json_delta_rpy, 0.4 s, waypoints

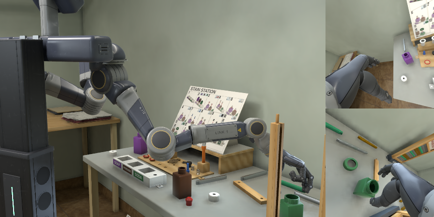R 230 -811 110, -16 -15 -98, 51 -86 5, 73, tips 15 3 124, 24 91 126, 6 91 125, -10 40 66, -21 40 59. L 541 146 328, 0 0 -100, -100 0 0, 96, tips 15 12 123, 21 -106 124, 4 -106 125, -13 -107 122, -28 -104 102. Base. Camera -936 -930 564, 88 44 -17, 45 -89 0

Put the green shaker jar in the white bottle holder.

{"right": {"position": {"x": -1.0, "y": 0.0, "z": 0.0}, "rotation": {"roll": 0.4, "pitch": -11.9, "yaw": -26.4}, "thumb": {"thumb_x": 0.1, "thumb_y": 0.0, "thumb_z": 0.0}, "index": {"index_x": 0.0, "index_y": 0.2, "index_z": 0.0}, "middle": {"middle_x": 0.0, "middle_y": -0.2, "middle_z": 0.0}, "ring": {"ring_x": -0.1, "ring_y": 0.0, "ring_z": 0.4}, "little": {"little_x": 0.3, "little_y": 0.1, "little_z": 0.0}}, "left": {"position": {"x": 0.1, "y": 0.1, "z": 0.0}, "rotation": {"roll": -0.1, "pitch": -0.1, "yaw": 0.0}}, "base": {"forward": 0.1, "left": -0.2, "turn_left": 0.0}}
